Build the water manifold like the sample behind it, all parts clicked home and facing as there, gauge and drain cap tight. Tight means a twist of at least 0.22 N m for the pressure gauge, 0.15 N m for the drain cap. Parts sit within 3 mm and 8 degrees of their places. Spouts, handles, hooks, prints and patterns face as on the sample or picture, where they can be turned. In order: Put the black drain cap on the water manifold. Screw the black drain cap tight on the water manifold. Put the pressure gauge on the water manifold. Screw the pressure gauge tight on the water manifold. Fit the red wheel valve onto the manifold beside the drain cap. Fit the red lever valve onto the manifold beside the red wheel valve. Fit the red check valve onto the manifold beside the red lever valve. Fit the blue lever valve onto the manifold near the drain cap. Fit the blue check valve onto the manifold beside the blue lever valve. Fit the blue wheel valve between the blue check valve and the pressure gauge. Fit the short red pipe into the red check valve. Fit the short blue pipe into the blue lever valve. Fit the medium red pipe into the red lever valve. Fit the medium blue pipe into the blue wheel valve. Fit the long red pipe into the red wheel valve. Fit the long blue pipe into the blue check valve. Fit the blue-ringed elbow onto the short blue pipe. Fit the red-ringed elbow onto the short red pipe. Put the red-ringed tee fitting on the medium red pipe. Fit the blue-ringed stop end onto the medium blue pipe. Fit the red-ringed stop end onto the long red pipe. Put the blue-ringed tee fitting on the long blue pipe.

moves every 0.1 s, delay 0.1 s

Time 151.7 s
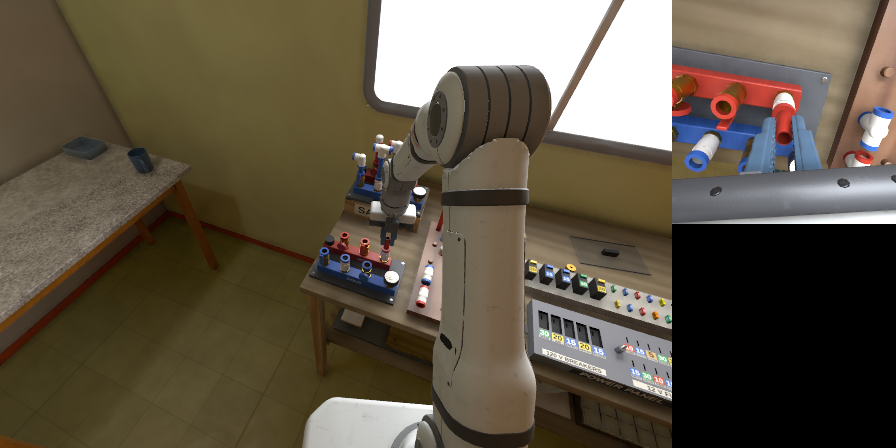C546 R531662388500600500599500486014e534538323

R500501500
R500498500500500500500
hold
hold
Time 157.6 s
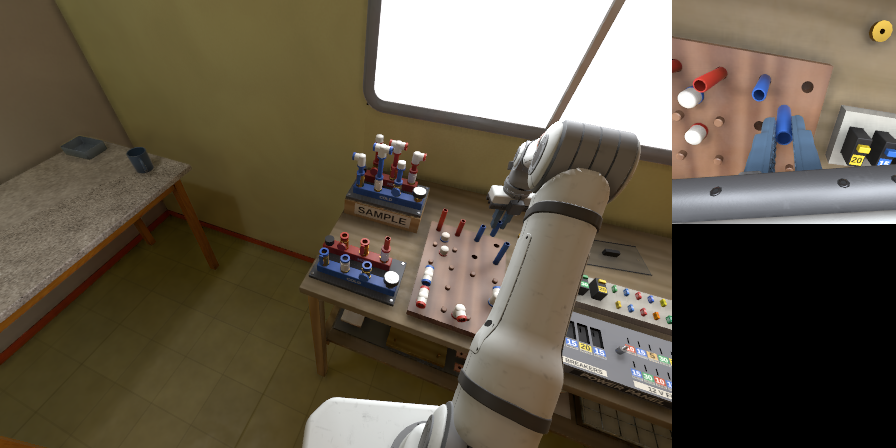C546 R611660402501600500599499486014e575558330

R447481492
R445484492
R444486492
R444488492
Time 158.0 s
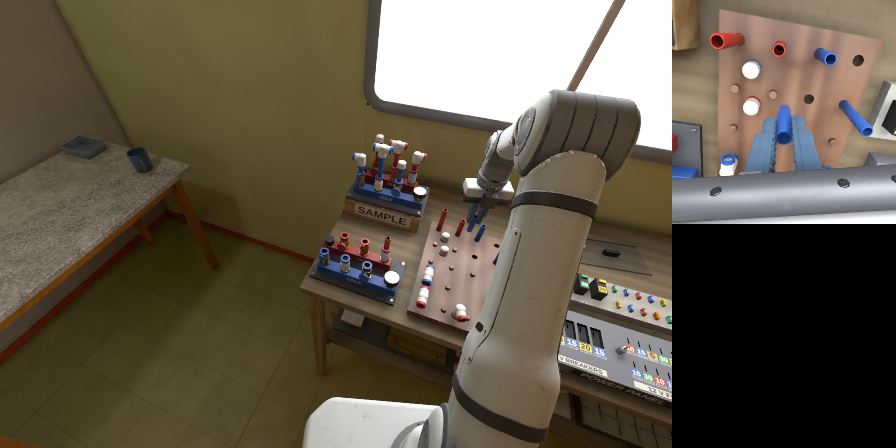C546 R589653399501600500599499486014e563546325

R444490491
R444491491
R443492492
R443492492
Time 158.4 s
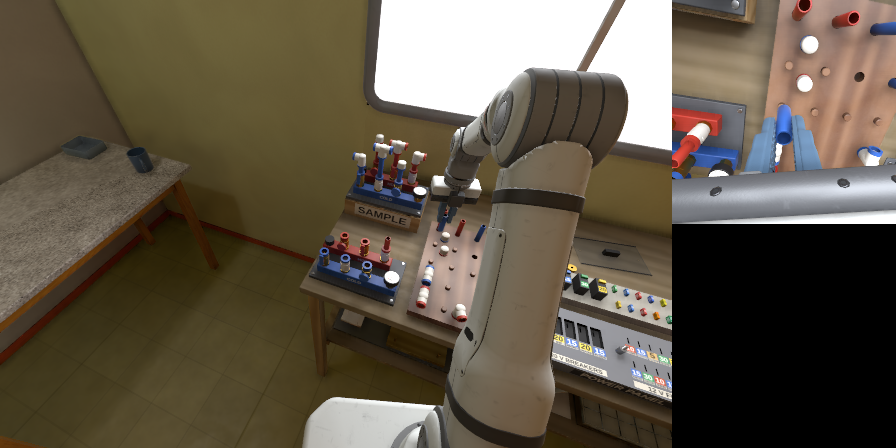C546 R567649396501600500599499486014e551538321

R443492492
R444492491
R444492492
R444492492
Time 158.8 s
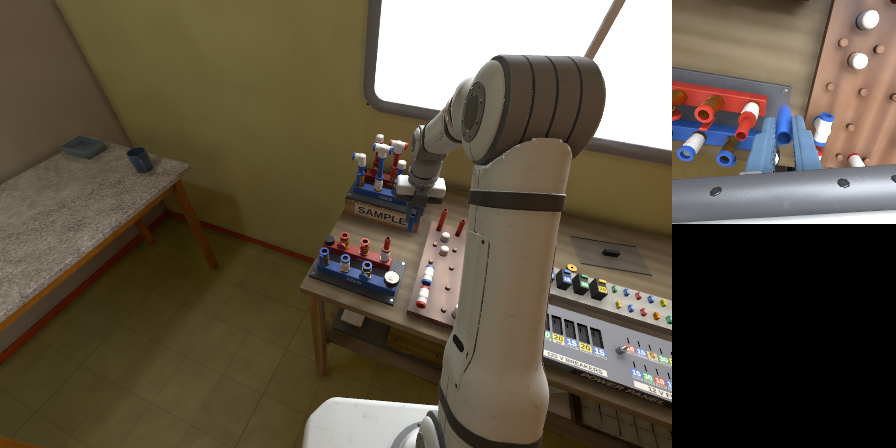C546 R544646392500600500599500486014e541534317

R443493492
R443494491
R443496492
R443499492
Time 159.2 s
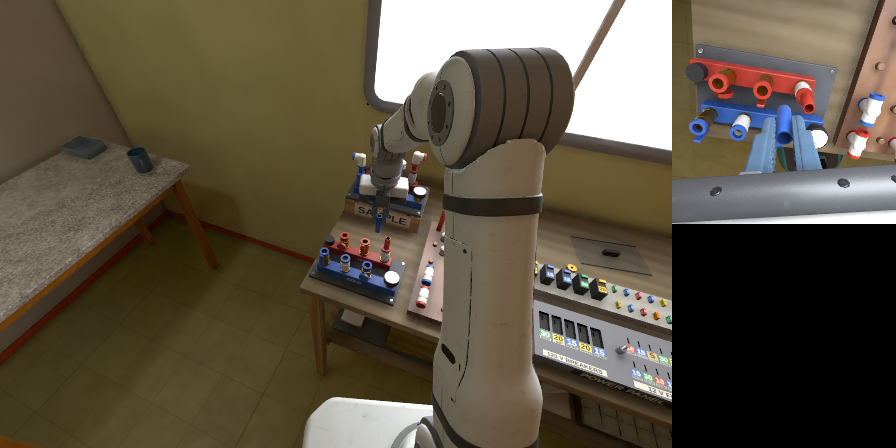C546 R521643389500600500599500486014e531531313

R444503492
R444507492
R448516492
R455525493
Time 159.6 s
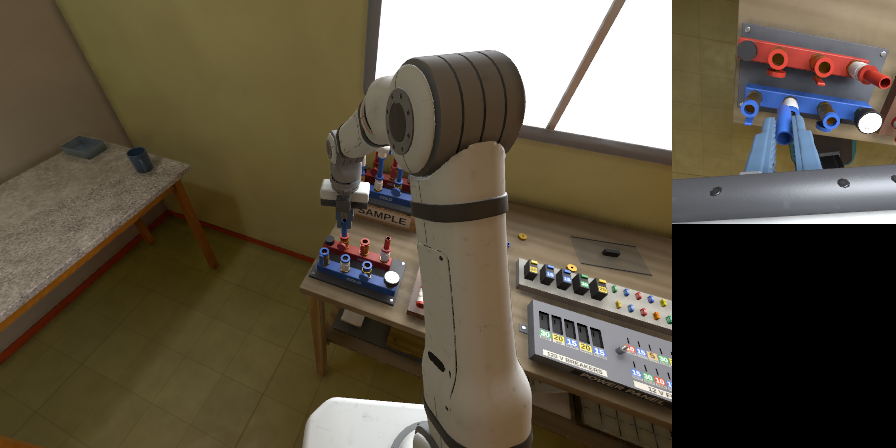C546 R498645386500600500599500486014e521532312

R470529496
R485526498
R496515499
R500506499
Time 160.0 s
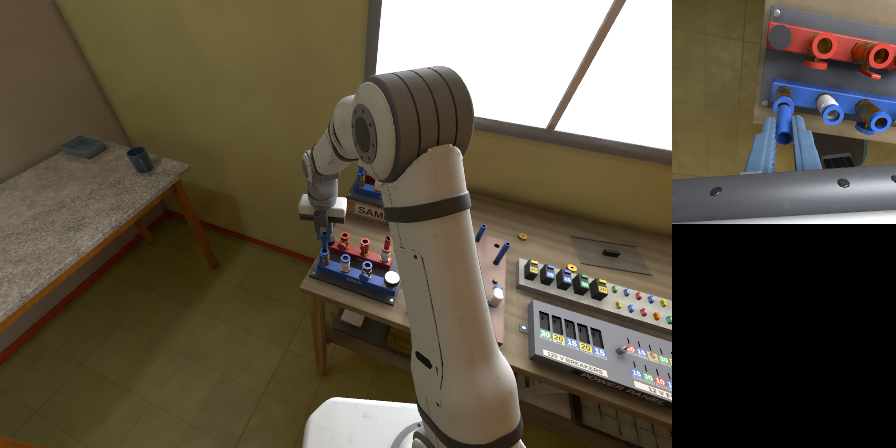C546 R487655384500600500599500486014e514537317

hold
hold
hold
R500501500
R499504499
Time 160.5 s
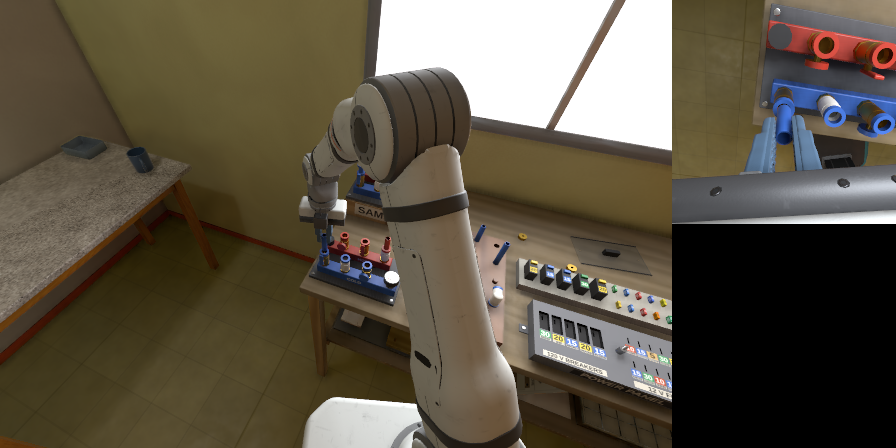C546 R488656384500600500599500486014e513537317

R499507498
R500507499
R500507500
R500507500
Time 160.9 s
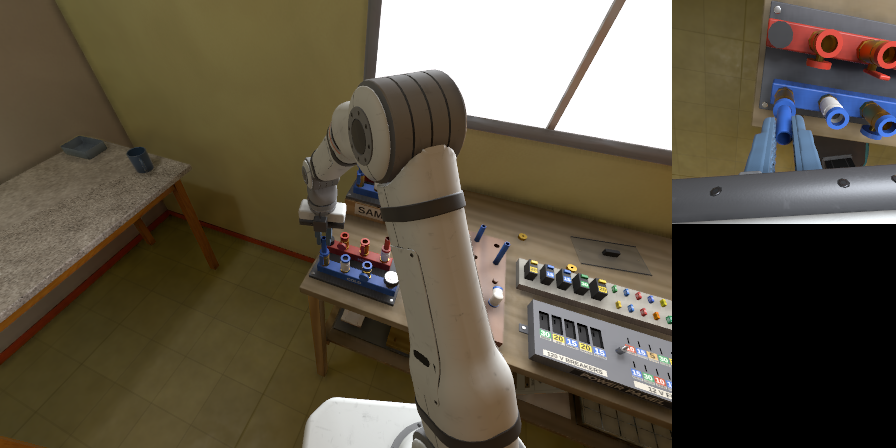C546 R487658384500600500599500486014e513538318

R500508500
R500507500
R500508500
R500507500
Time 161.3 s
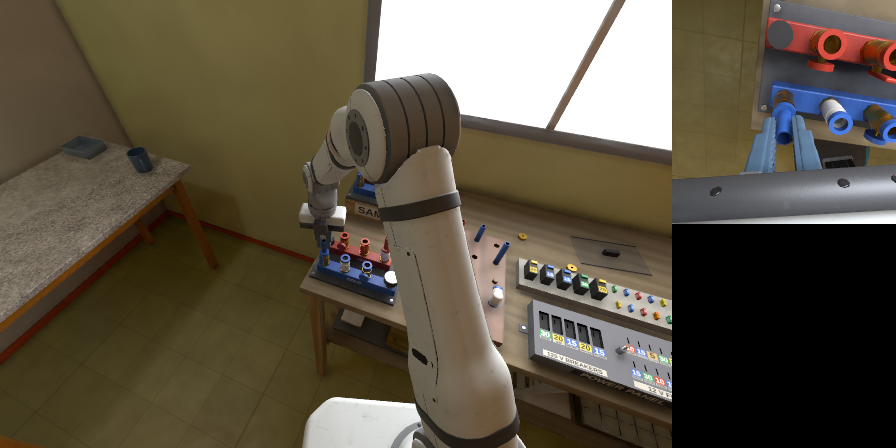C546 R487661383500600500599500486014e512540320

R500508500
R500511500
R500514500
R500516500
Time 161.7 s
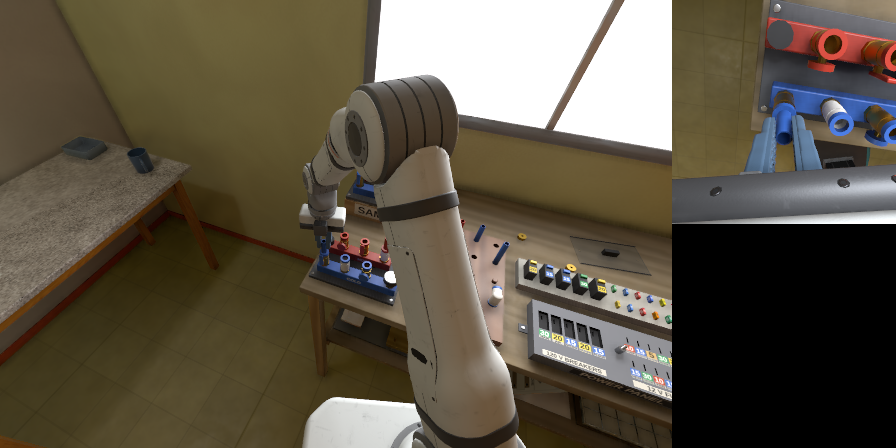C546 R487662384500600500599500486014e512540321

R500518500
R500519500
hold
hold
